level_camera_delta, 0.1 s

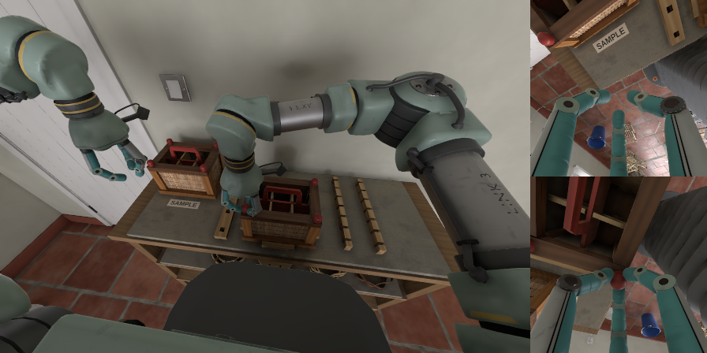R -50 387 266, 0 100 0, -30 0 -96, 16, tips 0 -16 146, 14 7 146, -14 9 146. L -332 303 314, 0 100 0, 99 0 -13, 26, tips 0 21 147, 18 -11 147, -18 -10 147. Base. Camera 567, 0 72 70, 100 0 0

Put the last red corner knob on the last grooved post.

R500507500500500500486t500510495i487493493m513493493 L500500500500500500501t500500500i500500500m500500500 B500500500
